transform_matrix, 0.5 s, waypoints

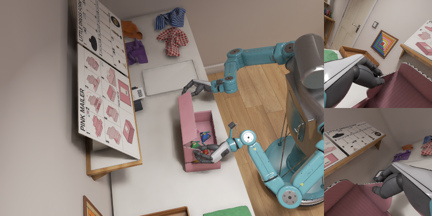R 672 -153 986, 87 44 -23, 45 -89 0, 0, tips 15 41 123, 20 53 125, 4 55 126. L 674 157 984, 86 -44 -24, -45 -89 0, 0, tips 16 -40 125, 22 -53 126, 4 -53 124. Base. Camera 757 801 2213, 2 -59 -80, -98 13 -12
right matrix: 0.206 0.452 0.868 0.672 0.100 -0.892 0.441 -0.153 0.973 -0.004 -0.229 0.986; gripper: 0.000; thumb: 0.015 0.041 0.123; index: 0.020 0.053 0.125; middle: 0.004 0.055 0.126
left matrix: 0.216 -0.453 0.865 0.674 -0.107 -0.891 -0.441 0.157 0.971 0.003 -0.241 0.984; gripper: 0.000; thumb: 0.016 -0.040 0.125; index: 0.022 -0.053 0.126; middle: 0.004 -0.053 0.124
base: 0.000 0.000 0.000

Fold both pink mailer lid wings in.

right matrix: 0.213 0.375 0.902 0.644 0.084 -0.927 0.366 -0.121 0.974 -0.002 -0.229 0.970; thumb: 0.017 0.049 0.119; index: 0.020 0.045 0.122; middle: 0.005 0.048 0.123
left matrix: 0.216 -0.378 0.900 0.645 -0.089 -0.926 -0.367 0.124 0.972 -0.001 -0.233 0.969; thumb: 0.017 -0.055 0.120; index: 0.020 -0.041 0.122; middle: 0.005 -0.050 0.124
